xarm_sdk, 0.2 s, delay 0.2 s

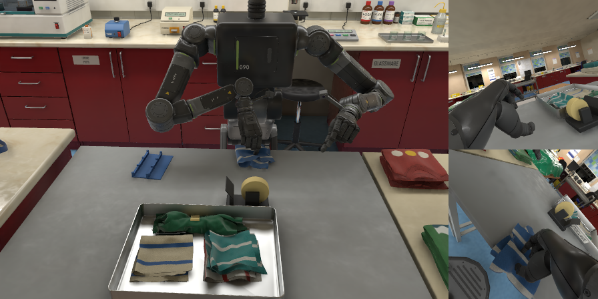R 252 -6 818, -6 -2 -100, 95 31 -7, 13, tips 15 28 124, 15 69 125, 7 43 72, -10 41 64, -21 40 58. L 480 195 966, 57 -53 -63, -74 0 -67, 37, tips 15 -11 124, 15 -83 125, 7 -43 74, -10 -40 66, -21 -39 59. Base. Camera 1451 -80 1520, -86 -2 -51, -2 100 0
right.set_servo_cartesian([251.8, -6.0, 817.6, -176.3, 0.1, 108.2])
right.set_gripper_position(115)
right.move_thumb(15.1, 28.0, 123.8)
right.move_index(14.7, 68.7, 124.8)
right.move_middle(6.5, 43.3, 72.4)
right.move_ring(-9.8, 40.7, 64.4)
right.move_little(-21.0, 39.7, 58.0)
left.set_servo_cartesian([480.3, 195.0, 966.2, -133.0, -23.0, -112.9])
left.set_gripper_position(331)
left.move_thumb(14.7, -10.7, 124.4)
left.move_index(14.8, -82.7, 125.4)
left.move_middle(6.6, -43.5, 73.9)
left.move_ring(-10.2, -40.0, 66.3)
left.move_little(-21.0, -39.1, 59.4)
base.move(0.0, 0.0, 0.0)

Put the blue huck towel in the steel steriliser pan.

right.set_servo_cartesian([248.5, -6.5, 815.1, -175.1, 0.0, 108.2])
right.set_gripper_position(116)
right.move_thumb(15.3, 27.7, 124.1)
right.move_index(15.4, 67.8, 124.8)
right.move_middle(6.4, 43.4, 72.3)
right.move_ring(-9.9, 40.9, 64.0)
right.move_little(-21.0, 38.7, 58.9)
left.set_servo_cartesian([480.4, 194.9, 966.2, -133.0, -23.0, -112.9])
left.set_gripper_position(330)
left.move_thumb(14.8, -10.7, 124.3)
left.move_index(14.8, -83.0, 125.4)
left.move_middle(6.6, -43.5, 74.0)
left.move_ring(-10.3, -39.4, 65.4)
left.move_little(-20.7, -39.2, 59.6)
